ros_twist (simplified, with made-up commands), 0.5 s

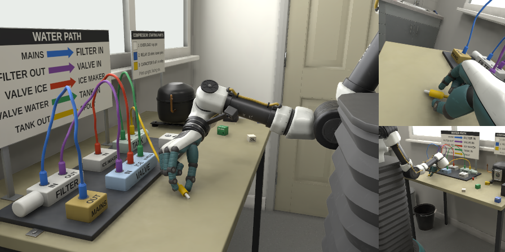R 460 -72 20, -15 46 -88, 52 79 32, 11, tips 16 29 124, 15 66 125, 7 43 74, -10 40 66, -21 39 60. Base. Camera 250 613 353, 26 -93 -26, -96 -27 0

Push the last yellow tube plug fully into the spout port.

twist: {linear: {x: 0.001, y: 0.000, z: 0.000}, angular: {x: 0.00, y: 0.00, z: 0.00}}
gripper: {position: 0.000}
thumb: {thumb_x: 0.000, thumb_y: 0.017, thumb_z: -0.001}
index: {index_x: 0.002, index_y: -0.021, index_z: 0.000}
middle: {middle_x: 0.000, middle_y: 0.000, middle_z: 0.000}
ring: {ring_x: 0.000, ring_y: 0.000, ring_z: 0.000}
little: {little_x: 0.000, little_y: 0.000, little_z: 0.000}
cmd_vel: {linear: {x: 0.000, y: 0.000}, angular: {z: 0.000}}
